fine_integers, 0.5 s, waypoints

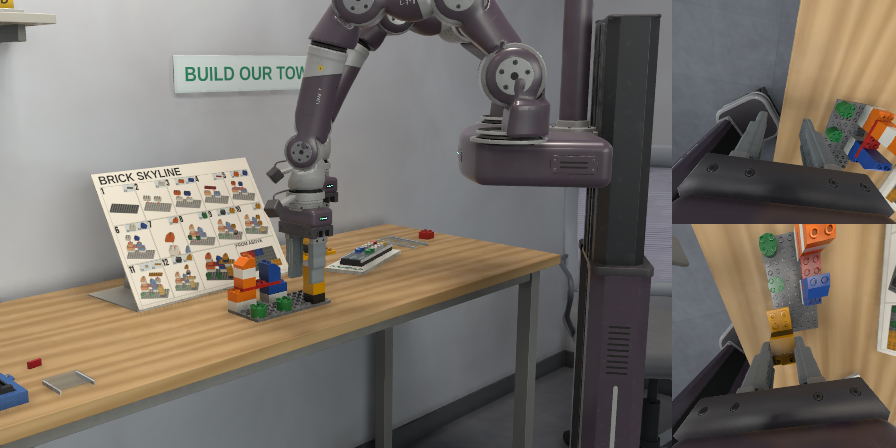R 438 34 924, 0 0 -100, 81 -59 0, 31. L 411 218 894, 1 1 -100, 81 -58 0, 47. Base. Camera 81 1600 1261, 19 -96 -19, -98 -19 -1
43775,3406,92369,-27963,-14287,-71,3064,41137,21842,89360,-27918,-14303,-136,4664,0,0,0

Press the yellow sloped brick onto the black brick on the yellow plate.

43849,3348,92378,-27955,-14287,-50,87,41234,21848,89316,-28032,-14128,-57,4664,-26,21,12
